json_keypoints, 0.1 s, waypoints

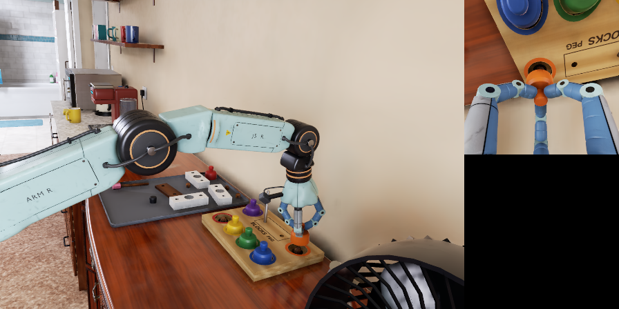R 717 133 1041, 19 4 -98, 53 84 14, 14, tips 0 -16 131, 13 5 132, -13 6 132. Base. Camera 295 -568 1480, 29 91 -30, 96 -29 6
{"arm": {"points": [694.6, 127.6, 1159.1, 708.2, 118.5, 1039.1, 725.9, 146.8, 1043.7], "thumb": [0.0, -16.1, 131.3], "index": [13.0, 5.4, 131.8], "middle": [-13.1, 6.1, 131.8]}, "base": [0.0, 0.0, 0.000]}

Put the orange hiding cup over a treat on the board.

{"arm": {"points": [694.5, 127.4, 1155.9, 711.9, 124.0, 1036.8, 722.4, 140.7, 1039.6], "thumb": [0.0, -8.9, 126.6], "index": [4.6, -1.0, 125.8], "middle": [-5.0, 0.8, 125.9]}, "base": [0.4, -0.9, 0.000]}
